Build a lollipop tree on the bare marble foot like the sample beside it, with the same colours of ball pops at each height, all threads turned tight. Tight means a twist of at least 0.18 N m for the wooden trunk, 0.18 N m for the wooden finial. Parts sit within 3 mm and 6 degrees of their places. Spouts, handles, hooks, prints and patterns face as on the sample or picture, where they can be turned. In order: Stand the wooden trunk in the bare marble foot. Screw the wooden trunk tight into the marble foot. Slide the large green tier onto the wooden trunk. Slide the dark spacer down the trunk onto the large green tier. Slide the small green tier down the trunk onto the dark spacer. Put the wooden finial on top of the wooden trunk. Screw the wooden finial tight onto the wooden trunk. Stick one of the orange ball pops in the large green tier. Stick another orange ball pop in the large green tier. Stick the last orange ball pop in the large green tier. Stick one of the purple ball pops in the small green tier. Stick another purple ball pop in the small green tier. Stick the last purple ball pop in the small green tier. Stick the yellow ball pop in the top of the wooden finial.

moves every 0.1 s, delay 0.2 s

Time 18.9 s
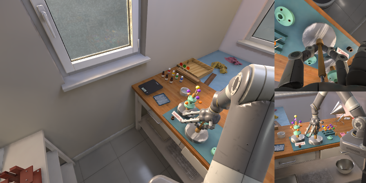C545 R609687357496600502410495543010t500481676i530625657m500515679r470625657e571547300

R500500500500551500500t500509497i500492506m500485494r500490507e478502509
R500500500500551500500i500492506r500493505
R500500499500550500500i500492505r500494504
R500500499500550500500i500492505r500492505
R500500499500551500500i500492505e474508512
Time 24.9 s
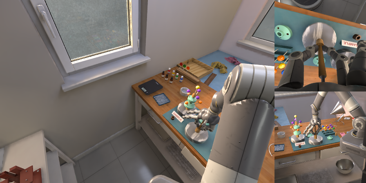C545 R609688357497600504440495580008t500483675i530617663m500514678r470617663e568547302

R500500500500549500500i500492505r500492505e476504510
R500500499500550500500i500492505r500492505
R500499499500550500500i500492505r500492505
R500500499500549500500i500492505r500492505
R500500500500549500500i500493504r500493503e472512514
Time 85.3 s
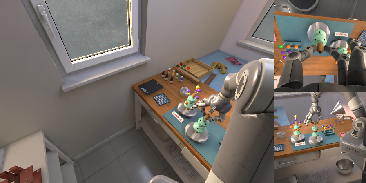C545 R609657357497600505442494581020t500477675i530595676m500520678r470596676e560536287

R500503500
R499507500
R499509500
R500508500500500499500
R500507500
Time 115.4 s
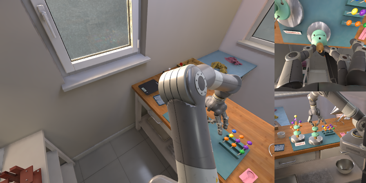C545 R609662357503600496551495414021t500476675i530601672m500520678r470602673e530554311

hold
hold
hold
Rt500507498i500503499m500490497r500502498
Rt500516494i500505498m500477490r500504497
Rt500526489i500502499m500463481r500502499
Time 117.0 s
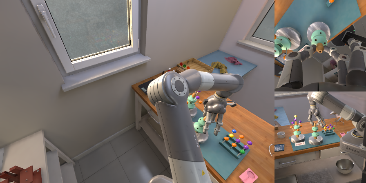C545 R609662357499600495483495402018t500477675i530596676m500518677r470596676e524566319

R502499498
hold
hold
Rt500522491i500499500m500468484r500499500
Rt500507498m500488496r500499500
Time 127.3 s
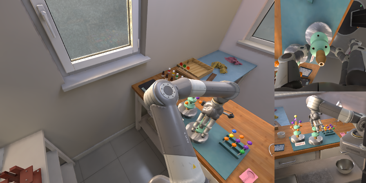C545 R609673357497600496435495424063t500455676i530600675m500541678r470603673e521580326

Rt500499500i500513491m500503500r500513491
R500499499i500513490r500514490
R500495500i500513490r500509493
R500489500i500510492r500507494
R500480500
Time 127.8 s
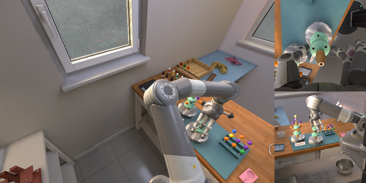C545 R609673357497600496435495424072t500451676i530614665m500546678r470617663e521580326

R500474500r500502498
R500472500i500501499
R501473499
R503479498500499500500
R506487497500498500500t500504500m500496500
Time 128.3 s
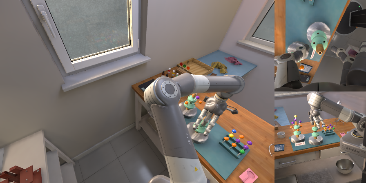C545 R609662357497600496435495424072t500451676i530624657m500546678r470624657e521574323

R513497494500495500500t500512500m500488500
R520506491500493500500t500512500m500488500
R528514486500493500500t500512500m500488500
R534520483500492500500t500512500m500489500
R538524481500492500500t500503499i500499501m500495499r500499501
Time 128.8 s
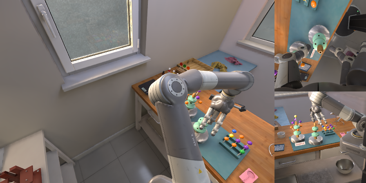C545 R614657354497600496441495419056t500459676i530624657m500538678r470624657e526570322

R540526481500492500500t500503500i500501500m500497500r500501500e533511512
R538526482500491499500t500502499m500498499
R536526482500490499500t500505499i500497502m500493499r500497503
R531524484500491499500t500501500i500499500m500499500r500499501
R526522487500492499500t500503499i500499500m500496499r500499501
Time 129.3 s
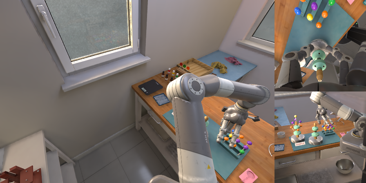C545 R635670344498600495455495411039t500467676i530625656m500529678r470625656e543574327

R517519492500493500500t500502501i500505496m500501501r500502498
R510517495501495500500t500501500i500505496m500497500r500501499
R505513497t500504499i500502498m500493498r500497502
R502508499t500501500i500504496m500501500r500502498
R500504500
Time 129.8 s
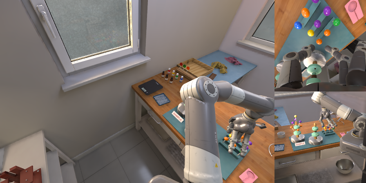C545 R647682338498600495468495405032t500470676i530621660m500526678r470623658e557579329

Ri500503497r500505496
Rr500505496
hold
Rr500501499
Rr500501499
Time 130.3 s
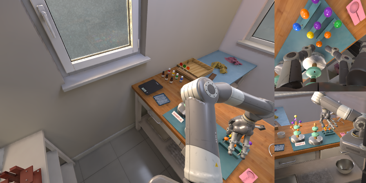C545 R648685337498600496468495405031t500471675i530624657m500526678r470623658e557580330

Rr500502498
hold
R500501500
R500505501
R499509501
R499514501
R500517500t500503500m500497500r500502498
R501515500t500504500m500496500
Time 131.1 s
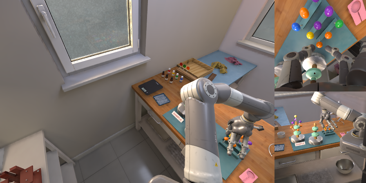C545 R648687338498600496469495405031t500471675i530624657m500526678r470623659e557581330

R500509500
R499504500t500504500m500496500r500502498
Rt500504500m500496500
Rm500496500
Rt500502500i500499501m500496499
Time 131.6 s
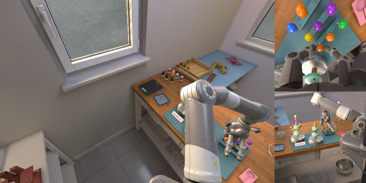C545 R648693338498600496468495405023t500475675i530624657m500522678r470622659e559585332

Rt500506498i500495504m500488496r500499500
R500499500t500511495i500493506m500481492r500495504
R500496500t500512495i500492506m500481492r500492506
R500491500t500513495i500492506m500480492r500494505
R500483500i500492506m500481493r500496503
R500478500i500492505r500498501
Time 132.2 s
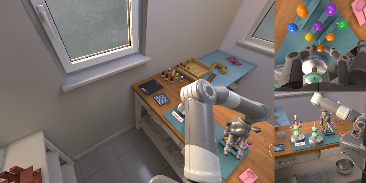C545 R647692338498600496468495405019t500477675i530617663m500520677r470612667e558584331

R500481499i500492505
R500488500i500492505
R500495500i500492505r500496503
Ri500492504r500494503
R500500500i500492504r500495503
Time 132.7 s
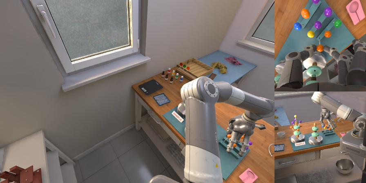C545 R647683338498600496468495405019t500477675i530606670m500520677r470608670e557579329

Ri500493504r500501499
R500499500
R498497501501500502500
R495493502503500506500
R490487504506501511500
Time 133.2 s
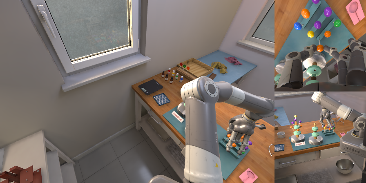C545 R647683338498600496468495405019t500477675i530596676m500520677r470602674e557579329

R486480506508501516500
R483474508510502520500
R481471508511502522500
R482475508510502521500
R483481508509501519500
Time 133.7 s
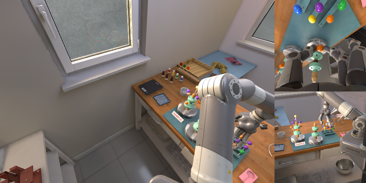C545 R639673341472595510467500406019t500477675i530595676m500520677r470603673e567569322

R485488508507501515500
R487494506505501510500
R489501505503500506500
R490507505502500504500
R493509504
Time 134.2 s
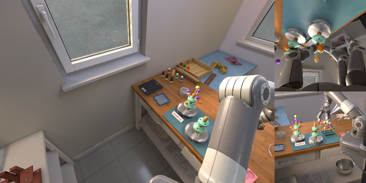C545 R630665346448582522464503407019t500477675i530595676m500520677r470603673e579564315

R496507502e496505505
R498503500
R499501500
hold
hold
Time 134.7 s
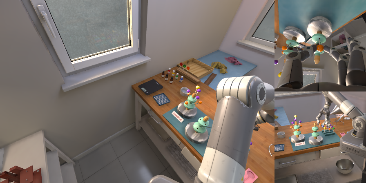C545 R628668347446581523464503407019t500477675i530595676m500520677r470603673e579566316

hold
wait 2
R499502500
R497504501500501499500
R496506502
R496506502
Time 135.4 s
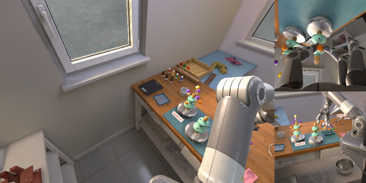C545 R627669347446581524464503407019t500477675i530595676m500520677r470603673e579566316

R497505501
R498503501
R499502500
R499501500
hold
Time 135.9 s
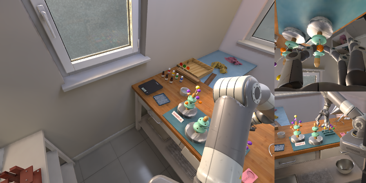C545 R626671348447581524464504407019t500477675i530595676m500520677r470603673e577567318

hold
R499502500t500511497i500499500m500483494
R498504501t500509497m500486495
R497505502t500507498m500489496
R496506502t500506498m500490497
R496505502t500505499m500492498
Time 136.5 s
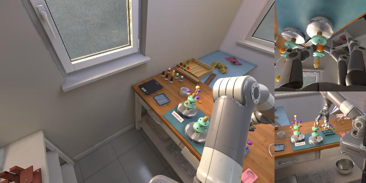C545 R625673348447581524464504407020t500477675i530594677m500520677r470603673e577568318

R498504501501500501500i500501500
R503504498503500505500t500504499i500502499m500493498r500506496
R506505497505500509500i500503498
R505504498i500504498r500507495
R501501499501500502500i500505498r500507495
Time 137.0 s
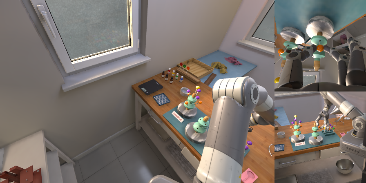C545 R625675349444579525463504407021t500477676i530595676m500521678r470603673e580569318

R499500499t500504499i500505498m500494498r500507495
Ri500504498r500507495
Rt500503499i500502499m500495498r500506496
Rt500501500i500499500m500498500r500501499
Rt500499500i500498501m500501500r500499501
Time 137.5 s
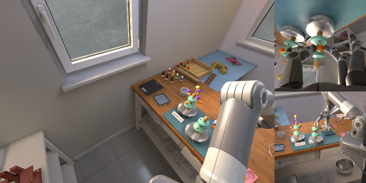C545 R625676348440575528463505407021t500477676i530601673m500521678r470606672e584571317

Rt500498500m500502500
R500500500t500496500m500503500
R502496499499500499500t500495500m500504500
R504491498498500497500i500512493m500505500r500510493
R508487496498500494500i500518489
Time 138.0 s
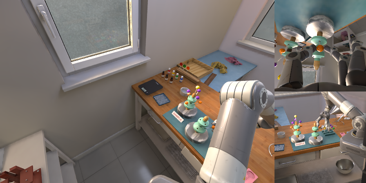C545 R625676348440575528463505407025t500475676i530600674m500523678r470605672e584571317

R511487494497499493500i500518488m500502500r500515489
R515492490497498494500t500499500i500514490r500512490
R519501487497497494500t500501500i500509493m500499500
R526507483496494491500t500501500r500506495
R530509480494492487500i500502498
